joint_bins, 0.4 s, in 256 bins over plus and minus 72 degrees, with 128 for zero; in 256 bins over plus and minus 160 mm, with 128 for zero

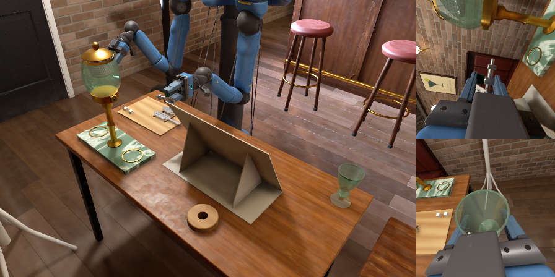R joints 39 3 144 37 -100 -23, 466 -354 900, 81 10 -57, 12 -99 -1, 70. L joints -6 -3 136 -16 -44 -79, 574 206 964, 100 8 0, 0 0 -100, 38. Torso joints 477. Base. Camera 1286 1016 1551, -61 -52 -59, -66 75 2

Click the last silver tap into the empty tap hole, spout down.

128 128 128 128 128 128 165 128 128 128 128 128 128 71 128 134 150 125
